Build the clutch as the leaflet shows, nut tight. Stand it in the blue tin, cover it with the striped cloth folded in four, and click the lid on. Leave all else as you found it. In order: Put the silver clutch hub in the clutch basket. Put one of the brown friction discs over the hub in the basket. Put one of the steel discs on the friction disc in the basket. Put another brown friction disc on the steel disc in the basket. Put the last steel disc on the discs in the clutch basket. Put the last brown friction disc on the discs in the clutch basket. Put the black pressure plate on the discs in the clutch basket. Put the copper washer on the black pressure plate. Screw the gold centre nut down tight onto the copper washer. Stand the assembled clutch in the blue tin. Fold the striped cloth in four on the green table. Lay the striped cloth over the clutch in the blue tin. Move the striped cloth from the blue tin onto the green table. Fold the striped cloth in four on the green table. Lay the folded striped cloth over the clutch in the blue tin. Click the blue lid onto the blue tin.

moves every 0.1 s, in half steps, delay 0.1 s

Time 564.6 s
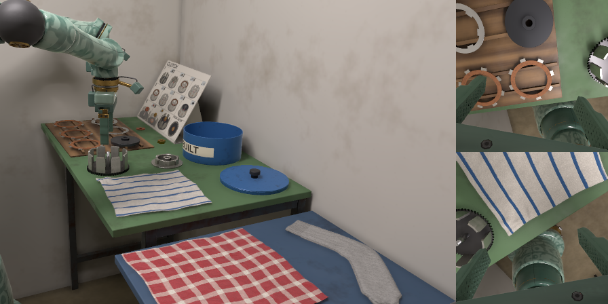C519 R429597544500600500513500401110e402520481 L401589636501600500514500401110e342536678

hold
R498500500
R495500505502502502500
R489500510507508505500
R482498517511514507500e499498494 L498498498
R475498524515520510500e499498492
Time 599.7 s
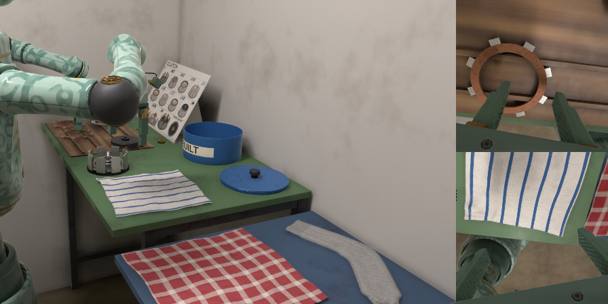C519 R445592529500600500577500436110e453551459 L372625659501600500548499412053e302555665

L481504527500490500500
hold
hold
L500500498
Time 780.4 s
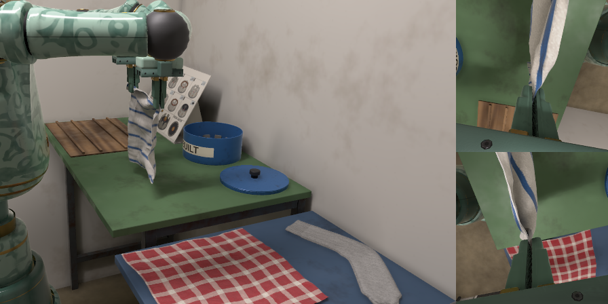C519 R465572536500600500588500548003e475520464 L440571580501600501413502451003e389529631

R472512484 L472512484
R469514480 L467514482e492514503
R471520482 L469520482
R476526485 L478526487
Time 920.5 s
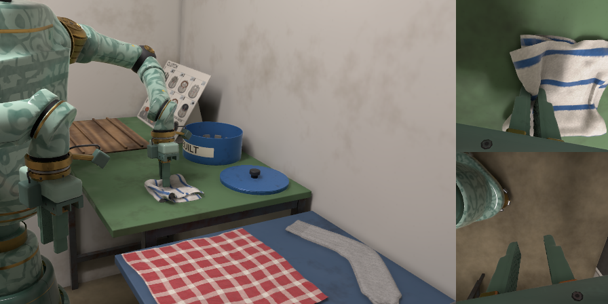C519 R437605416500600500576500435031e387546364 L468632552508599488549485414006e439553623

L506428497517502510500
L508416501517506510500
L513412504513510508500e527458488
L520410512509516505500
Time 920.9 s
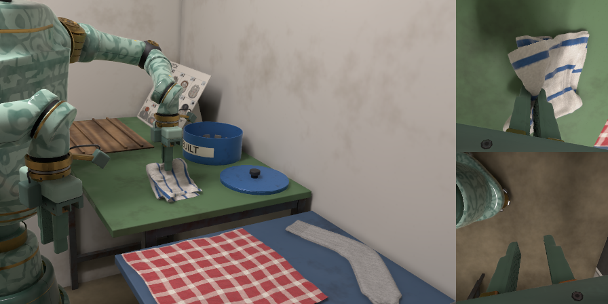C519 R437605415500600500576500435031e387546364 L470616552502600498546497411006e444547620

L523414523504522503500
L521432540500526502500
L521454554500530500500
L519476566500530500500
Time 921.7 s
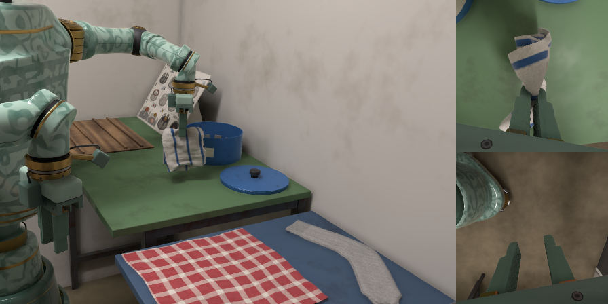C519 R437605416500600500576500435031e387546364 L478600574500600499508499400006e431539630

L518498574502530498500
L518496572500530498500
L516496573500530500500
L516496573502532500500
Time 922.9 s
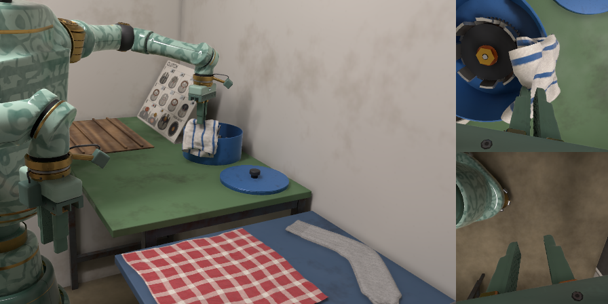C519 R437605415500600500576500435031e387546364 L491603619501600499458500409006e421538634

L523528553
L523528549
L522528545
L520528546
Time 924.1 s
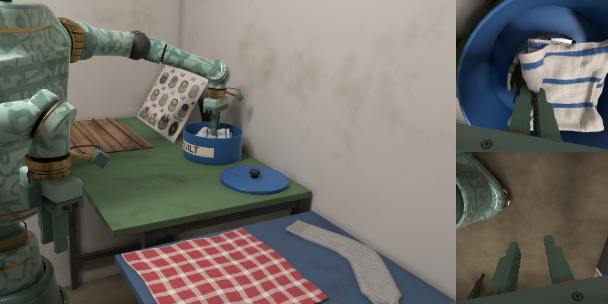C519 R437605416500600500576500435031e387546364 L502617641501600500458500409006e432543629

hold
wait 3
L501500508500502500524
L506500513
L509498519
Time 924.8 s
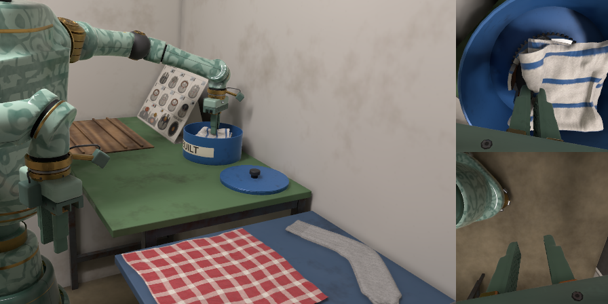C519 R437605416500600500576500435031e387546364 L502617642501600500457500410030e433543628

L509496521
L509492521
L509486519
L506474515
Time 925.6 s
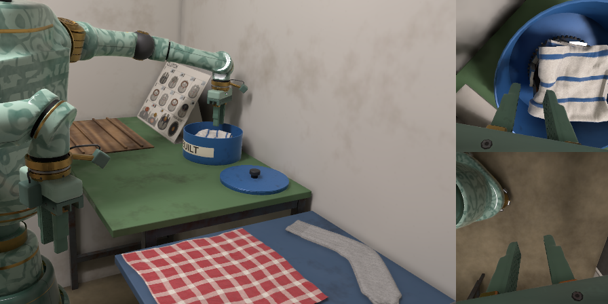C519 R437605416500600500576500435031e387546364 L505608647501600500457500410030e435541628

L486462453
L486478453
L489488465
L495496480
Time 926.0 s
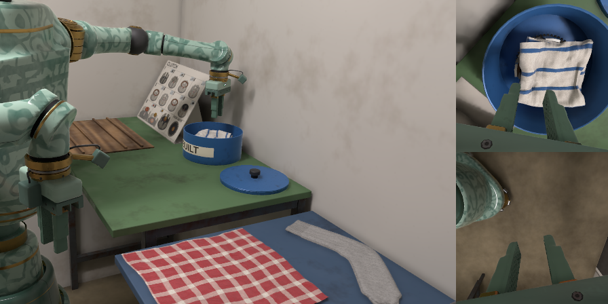C519 R437605415500600500576500435031e387546364 L502601639501600500457501410030e429539631

L497498492
hold
hold
L507500489500498500524
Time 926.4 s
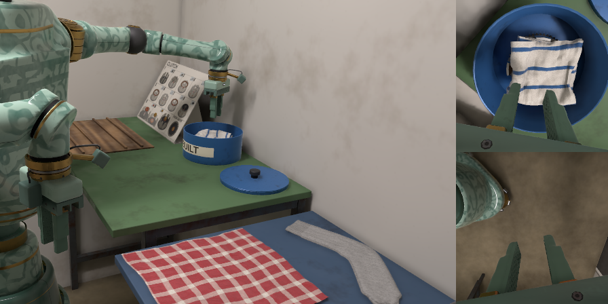C519 R437605416500600500576500435031e387546364 L502600637501600500457500410030e429539631

L515502476500496500500
L528506454500492500500
L540508434500488500500
L547512417500484500500
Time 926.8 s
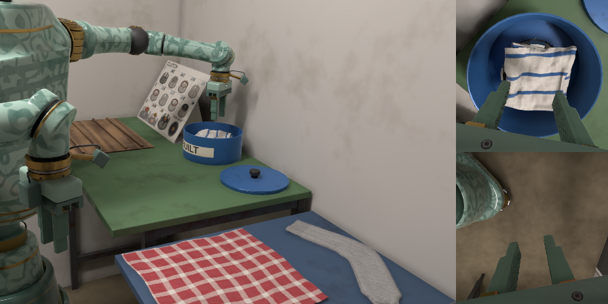C519 R437605416500600500576500435031e387546364 L506601630501600500461500408054e434540628

L552512408500484500500e556502466
L554514406500484500500
L554514406500484500500
L552522408500484500500
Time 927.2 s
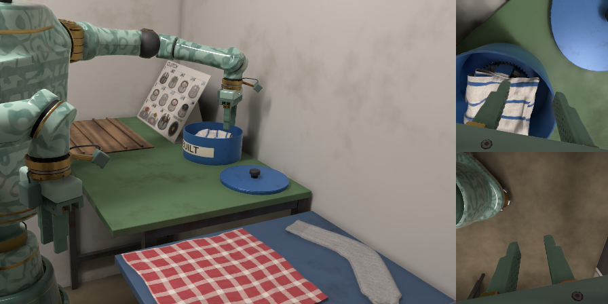C519 R437605416500600500576500435031e387546364 L517604611501600500472500404054e446541620

L551530411500484500500
L549540413500486500500
L547546417500486498500
L544548423500486498500
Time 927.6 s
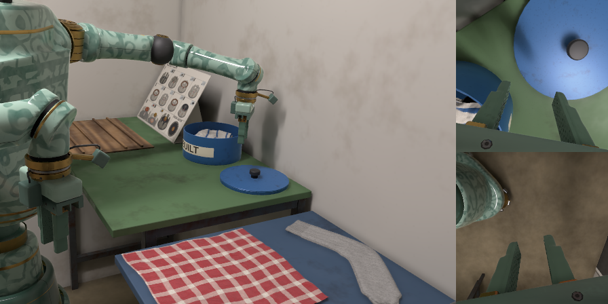C519 R437605415500600500576500435031e387546364 L527611593500600500483500402054e458545606

L538546434500488498500
L528536454500492500500
L516522472
L508508487500498498500
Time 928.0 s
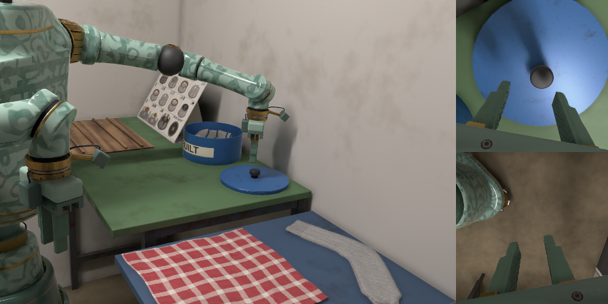C519 R437605415500600500576500435031e387546364 L534620580500600500491500400054e465550594

hold
hold
hold
L500510498
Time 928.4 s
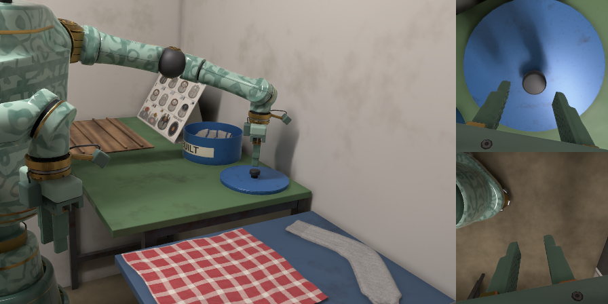C519 R437605416500600500576500435031e387546364 L535620579501600500491500400054e465550594

L499522496500502500500
L499528496
L500528498
L500526500
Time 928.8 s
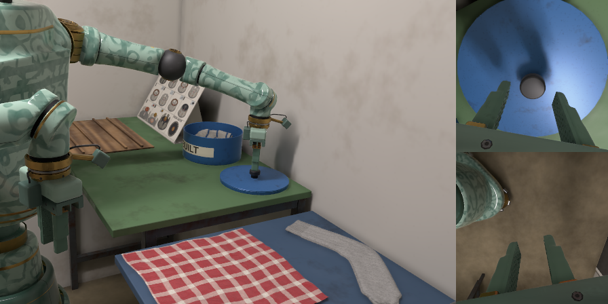C519 R437605415500600500576500435031e387546364 L535625579501600500490500400054e466553592

L500526500
L498522500
L500518500
L500512500
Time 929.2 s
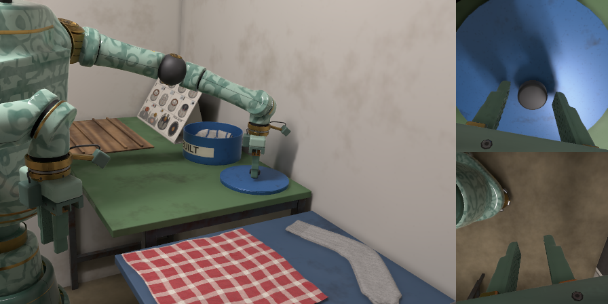C519 R437605415500600500576500435031e387546364 L535630579501600500490500400054e466556590

hold
hold
L498500500500500500460
L498500500500500500460
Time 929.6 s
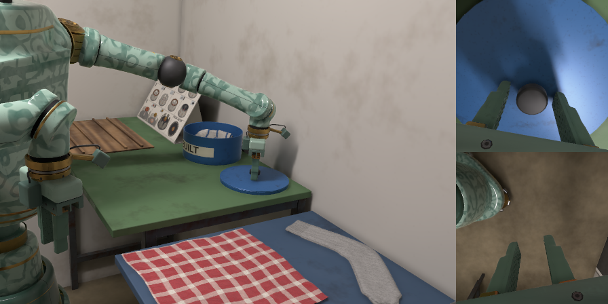C519 R437605415500600500576500435031e387546364 L535631579501600500490500400049e466556589

L500500500500500500466
hold
hold
hold
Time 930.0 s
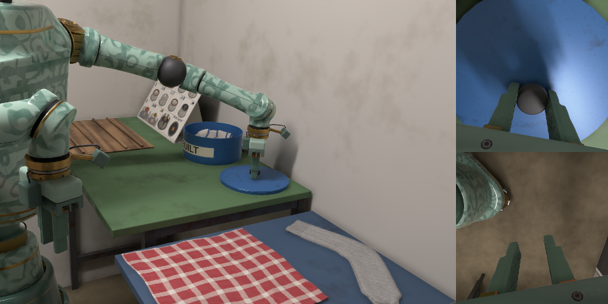C519 R437605415500600500576500435031e387546364 L535631579501600500490500400033e466556589

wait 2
L500488502
L500472502
L498444500e497464523
L498420498
L498402500
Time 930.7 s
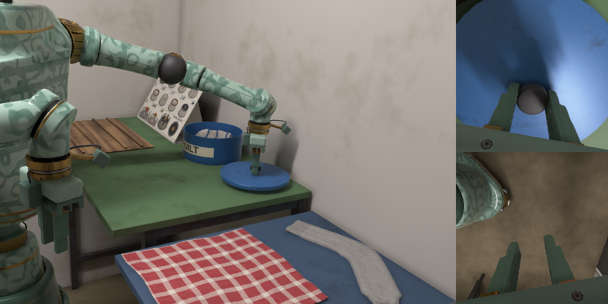C519 R437605415500600500576500435031e387546364 L535623579501600500490500400033e465550593

L497400504
L485410524500494500500
L468430549500488500500
L451460573498484500500
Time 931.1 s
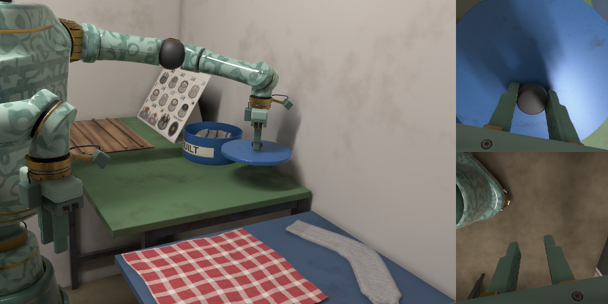C519 R437605415500600500576500435031e387546364 L532603583502600500494501400033e462542602

L443484586498480502500
L439496591500478502500
L439498591500478502500
L441498591500480500500
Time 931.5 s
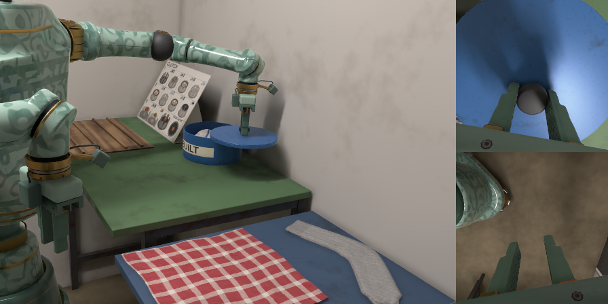C519 R437605416500600500576500435031e386546364 L522602599501600500507500400033e449540617

L441498591500480500500
L439500591500478500500
L441500591500478502500
L445500584500480502500
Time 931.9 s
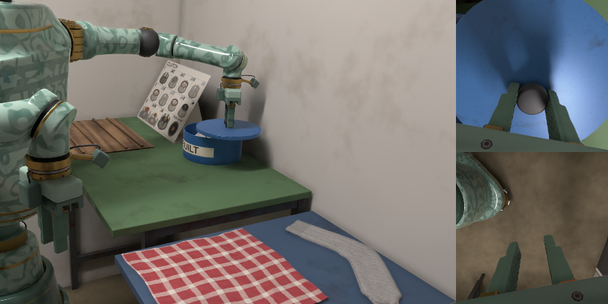C519 R437605416500600500576500435031e387546364 L510602618501600500522499403033e436539627

L451500573500484500500
L465500553500488500500
L478498533500492500500
L490498515
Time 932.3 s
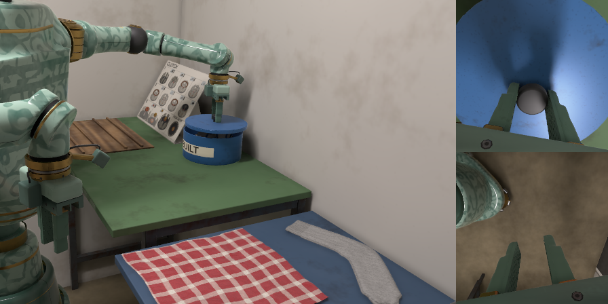C519 R437605416500600500576500435031e386546364 L501602632501600499533499405033e429538631

hold
hold
hold
L500508500
L498516502
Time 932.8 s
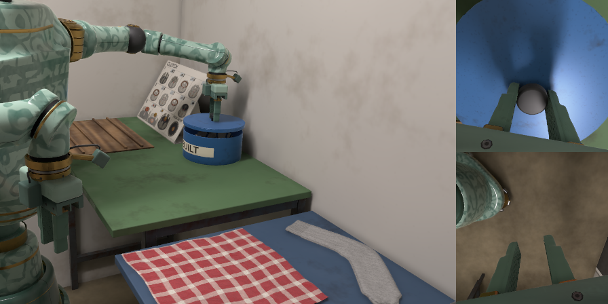C519 R437605416500600500576500435031e387546364 L501602633501600499533499406033e428539631

L498520502
L498520502
L498518500
L498514500
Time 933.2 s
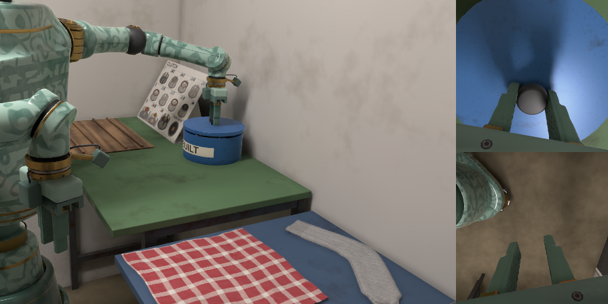C519 R437605416500600500576500435031e387546364 L501607634501600499533499406033e429540631

L498512500
L498510500
L500506500
hold
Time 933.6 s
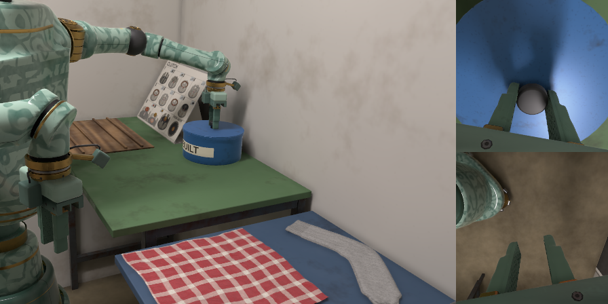C519 R437605416500600500576500435031e387546364 L500610634501600499533499406033e429540631

hold
L500502500
L500508500
L500512502
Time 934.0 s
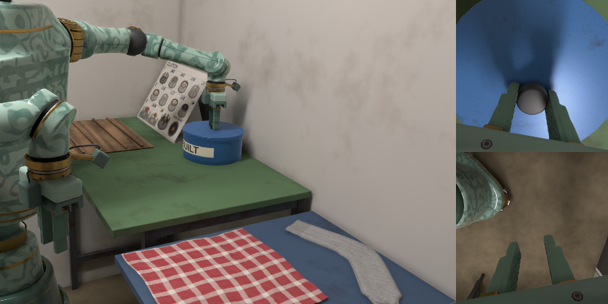C519 R437605415500600500576500435031e387546364 L500610633501600500533500406033e429540631

L500518502500500500500
L500522502
L500526502
L500528502
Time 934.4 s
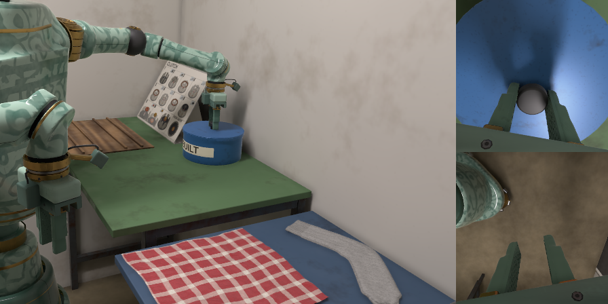C519 R437605415500600500576500435031e387546364 L500610633502600500533499406033e429540630

L500528502
L500528502
L500530502
hold
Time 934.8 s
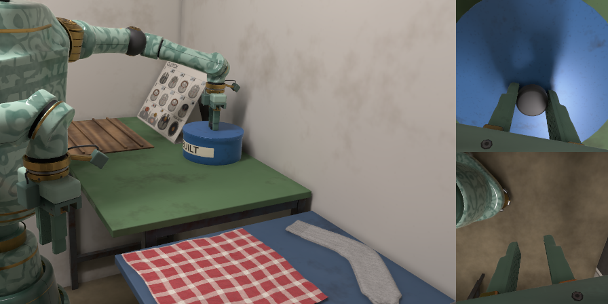C519 R436605415500600500576500435031e387546364 L501611633502600500534499406033e429541630

L500528502
L500530502
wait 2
L500522502
L498512502
L498504502
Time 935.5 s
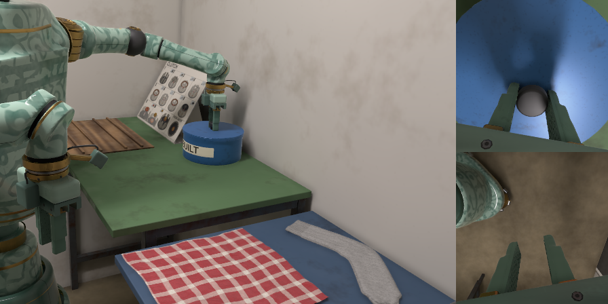C519 R437605415500600500576500435031e387546364 L501611633501600500534499406033e429541630

L498498502
L500496502
hold
hold
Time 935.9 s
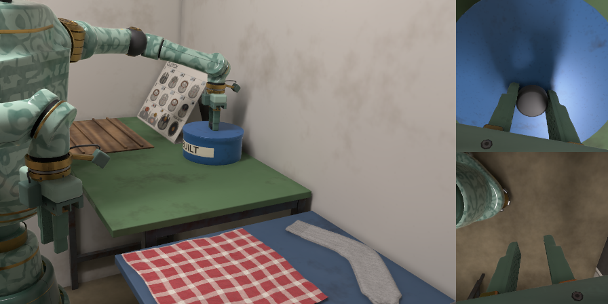C519 R437605415500600500576500435031e387546364 L501611633501600500534500406033e429540631

L498498500
hold
L498498500500500500500
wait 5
L498498500500500500520
hold
L500496500
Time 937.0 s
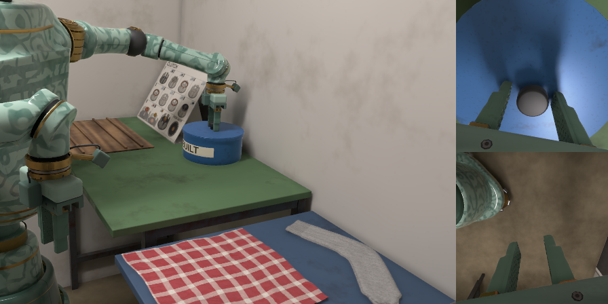C519 R437605416500600500576500435031e387546364 L500611634501600500534500406053e429540631

hold
L500496500
L500488500
L498474500
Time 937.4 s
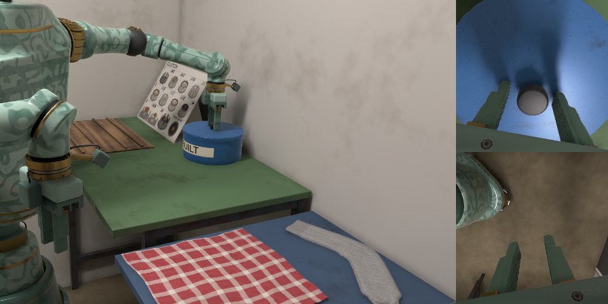C519 R437605416500600500576500435031e387546364 L500609634501600500534500406053e429540631

L496454497
L489440491
L467440476
L444450461
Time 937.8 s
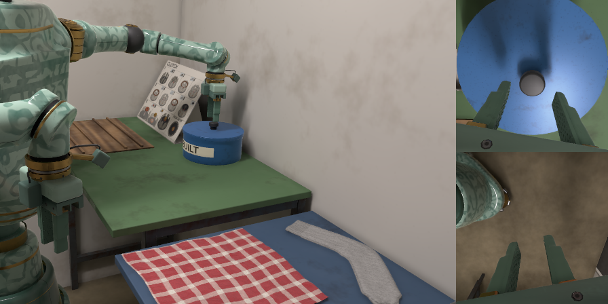C519 R437605416500600500576500435031e387546364 L497599631501600500534499406053e424538633

L427462449
L422472446
L428476447
L438482456
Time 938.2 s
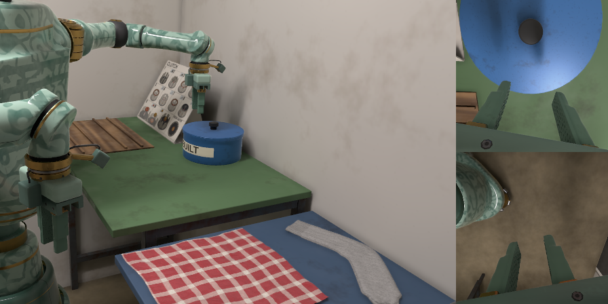C519 R437605416500600500576500435031e387546364 L483592621501600500534500406053e411535637

L455488468
L471492480
hold
L496500497
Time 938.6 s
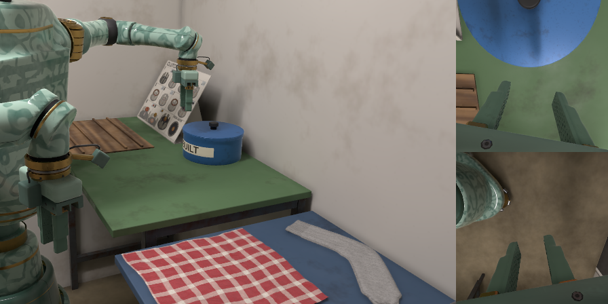C519 R437605416500600500576500435031e387546364 L476590617501600500534499406053e406534637

hold
L498500500
hold
hold
L500500500
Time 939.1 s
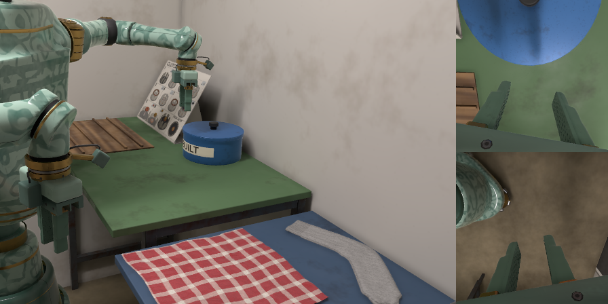C519 R437605416500600500576500435031e387546364 L476590617501600500534499406053e406534637

hold
hold
hold
hold
